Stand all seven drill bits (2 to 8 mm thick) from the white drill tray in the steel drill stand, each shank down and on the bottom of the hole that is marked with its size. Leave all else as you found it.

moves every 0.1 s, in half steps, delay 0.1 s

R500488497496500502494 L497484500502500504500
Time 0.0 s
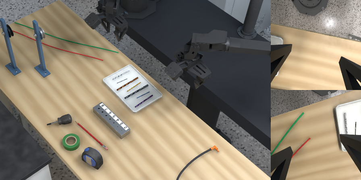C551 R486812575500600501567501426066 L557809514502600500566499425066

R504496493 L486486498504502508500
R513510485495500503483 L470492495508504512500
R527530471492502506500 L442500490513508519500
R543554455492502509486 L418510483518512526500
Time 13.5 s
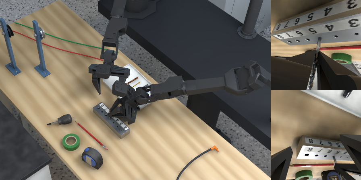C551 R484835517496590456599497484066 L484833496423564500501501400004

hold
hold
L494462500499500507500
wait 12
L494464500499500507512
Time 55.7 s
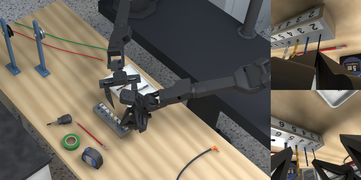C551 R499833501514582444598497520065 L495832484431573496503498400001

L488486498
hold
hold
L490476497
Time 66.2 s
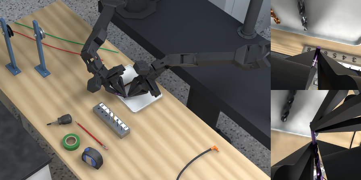C551 R500833515562572468575434495005 L503835521426562473542510410005

L496482499499500504513
hold
hold
L496482499
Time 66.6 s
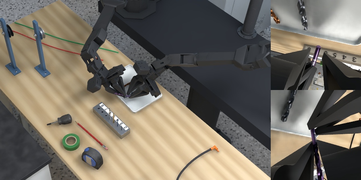C551 R500833515562572468575434496005 L502834521426562473542510410018

R498480493495500503500 L497478500
R489474491493502505500 L509452505502502504500
R480466486491502511500 L519426506505504504510
R474446478483506520500 L522418490504510501500
R472432471475508529500 L510412469505516497510
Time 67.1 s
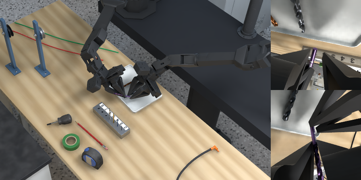C551 R499833515560573468577436496005 L505834521428564473541509409028

R472428468472510536500 L499428449505518494500
R478420468468510541500 L490444431506516490508
R481428470469510542500 L490468428506514487500
R481436470469510542500 L489484438506516484509
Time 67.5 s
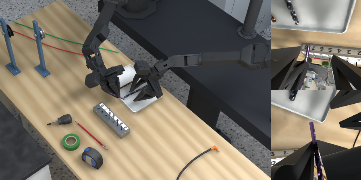C551 R493830511544579458587450496005 L506831514432571481531504405044

R476438469469512542500 L490482444506518484500
R473438470469512542500 L490484444507518482509
R472436471469512542500 L489488438507518480500
R474434472471512544500 L490488434507518480504
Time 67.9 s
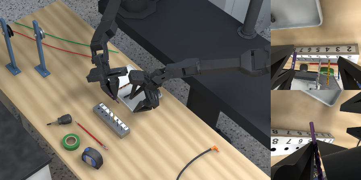C551 R490829507522582447595470495005 L505832504439579489519501402062

R474432472471510544500 L491484443506514484500
R475436471471510544500 L491482455505510488500
R478456471475508539500 L491480477504506495500
R481478470479506534500
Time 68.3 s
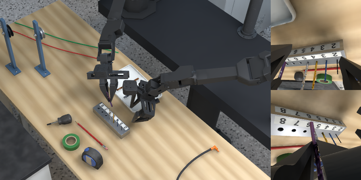C551 R486828504503579439599489491005 L505833495448585495511501401066

R486480470482504524500
R491484471487502515500
R495490478
R497484482
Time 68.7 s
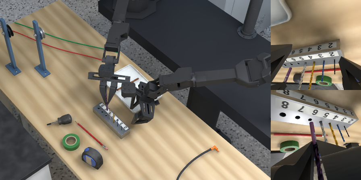C551 R483829500490574433599503488005 L505833494450586497510502401066

R499476486
hold
hold
R499482489
R499488486494500500500
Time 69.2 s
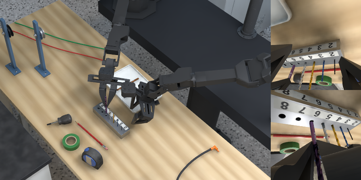C551 R483830499489574433599504488005 L505833494450586497510502401066

R499492483
R499488483
R499484486
R499484489
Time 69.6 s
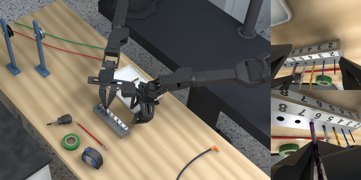C551 R482832498489574433599504488005 L505833494450586497510502401066

R499486489
hold
R501486490
R501482490
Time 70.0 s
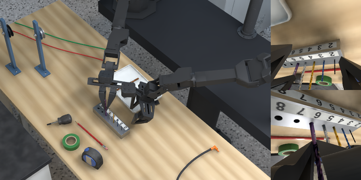C551 R482833497489574433599504488005 L505833494449586497510502401066

hold
hold
hold
hold
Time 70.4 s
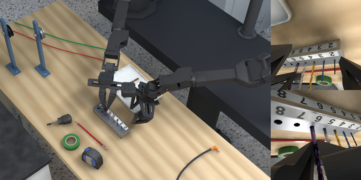C551 R482834497489574434599504488005 L505833494449586497510502401066

R501456490490500502500
R501446490
R501466490495500503500
R501490490499500502500
R501506490502500501500
R501516493504500501500
R500504494
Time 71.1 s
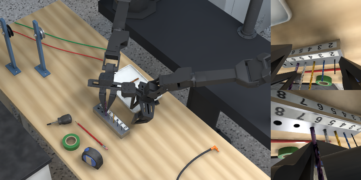C551 R482836497489575435599505488005 L505833494449586497510502401066

hold
R501500496
hold
R501498496
R503484497496498499500
R504470498493498499500
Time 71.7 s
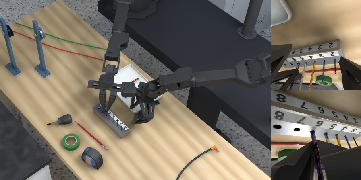C551 R482836497489576436599505488005 L505833494449586497510502401066

R504466498
hold
hold
R504462495
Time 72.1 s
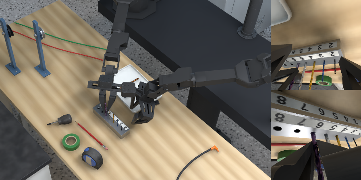C551 R482836497489576435599505489005 L505833494449586497510502401066

hold
R504462495493500499512
hold
hold
hold
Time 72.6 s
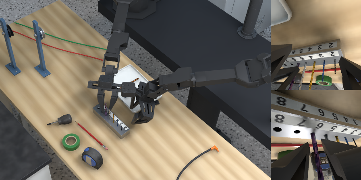C551 R483837497490576436599504489017 L505833494449586497510502401066

R503456497 L492476504500500506496
R501438511490500502500 L494462519502496510500
R497416531487500502505 L496446539504490511492
R479392556 L500444574508480512500
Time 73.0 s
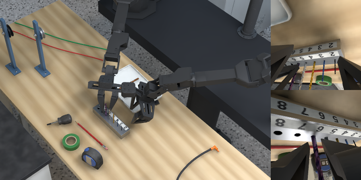C551 R483838498490576436599504489017 L505833494449586496511502401062

R459384570486498501505 L504442606510474513491
R446400570489500501500 L506458631511470509500
R446418557 L507476643510468506491
R466434534 L506482641510466506500
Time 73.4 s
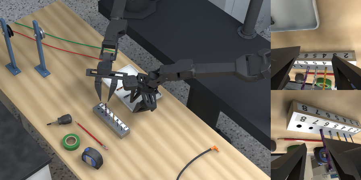C551 R478829509490575435599505490025 L507833510449586493529509405036

R488444514 L505488636510466506491
L507488627510464506500
L507480621512464508494
L506484613509466508500
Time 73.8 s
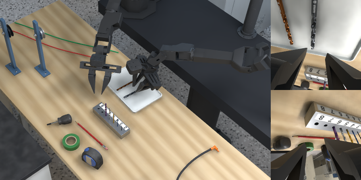C551 R475828513490575435599504489025 L509833532451586488549516414021

L504490600509470508500
L494500571
L488504542503490505500
L483500514
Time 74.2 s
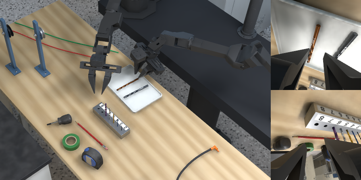C551 R475828513490575435599504489025 L510836548452586484561520423021

hold
hold
hold
L494494498500500506497
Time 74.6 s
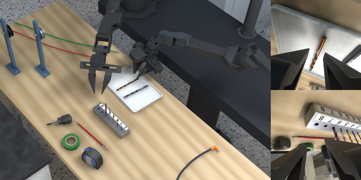C551 R475828513490575435599504489025 L509838549452586484562520424021

L496510499499502504500
L498516499
L497508500499502502500
L497500500500502503500
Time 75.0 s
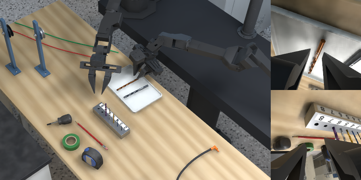C551 R475828513490575435599504489025 L509842549452586484561520423018

L496496502
L496492502
L496488502
hold
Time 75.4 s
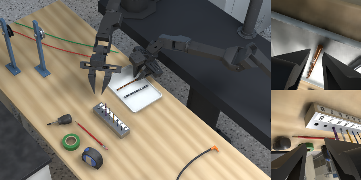C551 R475828513490575435599504489025 L510843549452586484561519423018

hold
L496484502500500503482
hold
hold
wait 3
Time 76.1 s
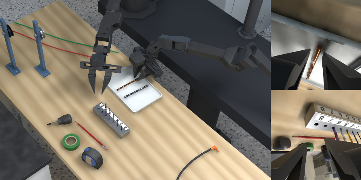C551 R475827513490575435599504489025 L510844549452586483561519423006

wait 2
R501448496 L496476502
R503442497494500498500 L497438500501500508500
R507440501498500490500 L496400499500500516500
R515452510507500482500 L488382490491500526500
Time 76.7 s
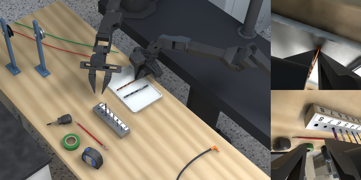C551 R475828513491576436599503489025 L510844548452586483561518423006

R520468517516502475500 L476374482483500538500
R525472524523502470500 L468390476474500543500
R528474526526502467500 L467414474471500544500
R529476530527502465500 L464440472466500540500
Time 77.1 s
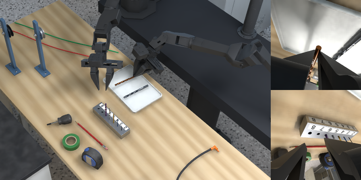C551 R479826517502584446599490488025 L507834545441576473559518421006

R529474530527502465500 L464458472465502538500
R531472532525500464500 L463462469462502539500
R532472533525500464500 L466472469462502536500
R534474534527500465500 L464470462462500536500
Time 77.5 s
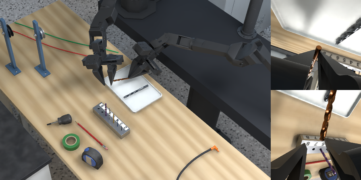C551 R485825524521590463594471484025 L502830540427554459556514418006

R535472533527500465500 L465464457465498535500
R532472530526500467500 L470466464471498531500
R529472527523500470500 L476468472478500523500
R523474522516500475500 L486474483484500515500
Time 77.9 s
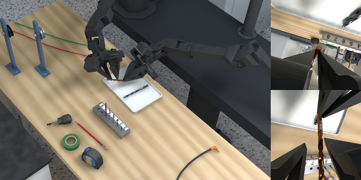C551 R491824529538590478587457477025 L497828535420535451555509417006

R518476516511500481500
R510478506505500488500
hold
hold
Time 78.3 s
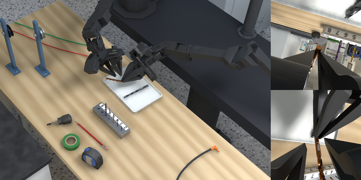C551 R493823532546588485584452474025 L497827534419531450554508416006

L498486499
R498482493496500499497
R502488486497500497500
R505496475
R506502468497500495500
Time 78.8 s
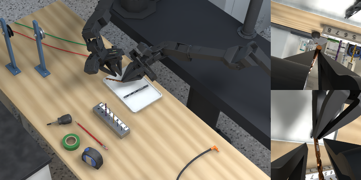C551 R493824531546587485583451473022 L497827534419531450554508416006

R507502467497500495500
R508496475
R506490484497500497500
hold
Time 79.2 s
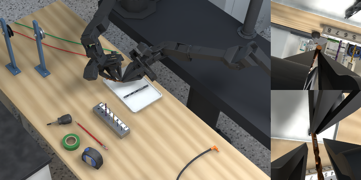C551 R493827528548586486582450472022 L497827534419531450554508416006

hold
R504480495496500499477
hold
hold
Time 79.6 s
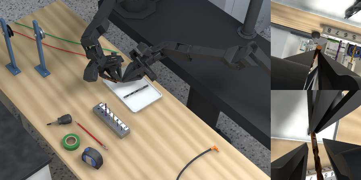C551 R493827527549586486582449472006 L497827534419531450554508416006

hold
L498484499500500503513
hold
hold
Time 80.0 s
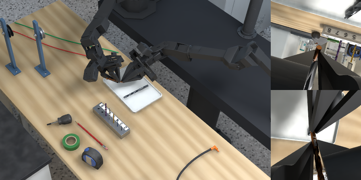C551 R494827527549586486582449472006 L497827534419531450554508416019

hold
R502480494494498500500 L500480500
R493476489493500505500 L512458505503502503500
R485468484489500509500 L523436507506506502509
R478454479479500519500 L522426490511512493500
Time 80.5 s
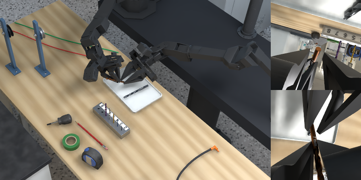C551 R493826527548586485582450472006 L498829534420532450554506416027

R477442475471500528500 L514422468514518486508
R476436472464500533500 L506442440512522476500
R481428470460500537500 L502462415512520471507
R485436469460498537500 L501464409513520469500
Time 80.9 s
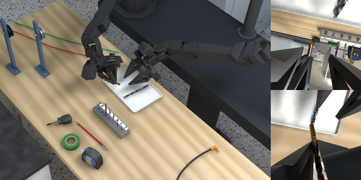C551 R489826524538590478587457476006 L501826532419542459547503412036

R484446466462500539500 L502460418515520470507
R483450462462500539500 L499452431516520475500
R481450460462500539500 L496450436517518477506
R478452455460500537500 L496468436515516473500
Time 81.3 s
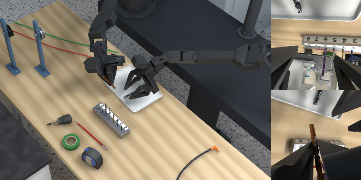C551 R486824519518591462595474483006 L501829516428564471534495406055

R478458452462500539500 L496482434513516472507
R476476448465500538500 L497486429515514470500
R476494445469500537500 L497492429515514470503
R480492443470500532500 L497494442514510475500
